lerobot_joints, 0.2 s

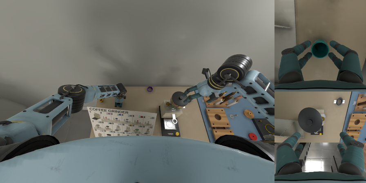R joints -4 65 -1 137 -111 104 -47, 329 -301 1125, 1 0 -100, 0 -100 0, 100, tips 19 -58 131, 19 58 131, -19 58 131, -19 -59 131. L joints 52 11 -110 48 -115 57 56, 440 156 793, 0 21 -98, 100 0 0, 46, tips 19 32 131, 19 -31 131, -19 -31 131, -19 31 131. Torso joints 910. Base. Head 0 62. Camera 118 -2 1591, 47 0 -88, 0 -100 0
{"right_j1.pos": -3.8, "right_j2.pos": 65.2, "right_j3.pos": -1.0, "right_j4.pos": 136.7, "right_j5.pos": -111.2, "right_j6.pos": 103.9, "right_j7.pos": -46.9, "right_grip.pos": 89, "right_thumb_x.pos": 18.5, "right_thumb_y.pos": -58.1, "right_thumb_z.pos": 130.8, "right_index_x.pos": 18.6, "right_index_y.pos": 57.9, "right_index_z.pos": 131.3, "right_middle_x.pos": -18.6, "right_middle_y.pos": 58.1, "right_middle_z.pos": 131.1, "right_ring_x.pos": -18.6, "right_ring_y.pos": -58.7, "right_ring_z.pos": 130.6, "left_j1.pos": 52.0, "left_j2.pos": 10.8, "left_j3.pos": -109.7, "left_j4.pos": 48.3, "left_j5.pos": -115.3, "left_j6.pos": 56.7, "left_j7.pos": 56.1, "left_grip.pos": 41, "left_thumb_x.pos": 18.8, "left_thumb_y.pos": 31.6, "left_thumb_z.pos": 130.9, "left_index_x.pos": 18.6, "left_index_y.pos": -30.9, "left_index_z.pos": 130.8, "left_middle_x.pos": -18.6, "left_middle_y.pos": -31.5, "left_middle_z.pos": 131.0, "left_ring_x.pos": -18.6, "left_ring_y.pos": 31.4, "left_ring_z.pos": 131.1, "t1.pos": 909.8, "forward.pos": 0.0, "left.pos": 0.0, "turn_left.pos": 0.0, "pan.pos": -0.1, "tilt.pos": 61.9}

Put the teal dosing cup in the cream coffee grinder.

{"right_j1.pos": -3.8, "right_j2.pos": 65.2, "right_j3.pos": -1.0, "right_j4.pos": 136.6, "right_j5.pos": -111.2, "right_j6.pos": 103.9, "right_j7.pos": -46.9, "right_grip.pos": 90, "right_thumb_x.pos": 18.5, "right_thumb_y.pos": -57.7, "right_thumb_z.pos": 131.2, "right_index_x.pos": 18.6, "right_index_y.pos": 57.4, "right_index_z.pos": 131.2, "right_middle_x.pos": -18.6, "right_middle_y.pos": 58.5, "right_middle_z.pos": 131.0, "right_ring_x.pos": -18.6, "right_ring_y.pos": -59.1, "right_ring_z.pos": 131.0, "left_j1.pos": 51.8, "left_j2.pos": 10.6, "left_j3.pos": -109.7, "left_j4.pos": 47.9, "left_j5.pos": -115.4, "left_j6.pos": 56.5, "left_j7.pos": 56.0, "left_grip.pos": 42, "left_thumb_x.pos": 18.8, "left_thumb_y.pos": 31.8, "left_thumb_z.pos": 130.9, "left_index_x.pos": 18.6, "left_index_y.pos": -31.2, "left_index_z.pos": 130.9, "left_middle_x.pos": -18.6, "left_middle_y.pos": -31.8, "left_middle_z.pos": 131.0, "left_ring_x.pos": -18.6, "left_ring_y.pos": 31.8, "left_ring_z.pos": 131.1, "t1.pos": 909.8, "forward.pos": -0.2, "left.pos": 0.0, "turn_left.pos": 0.0, "pan.pos": -0.1, "tilt.pos": 61.9}
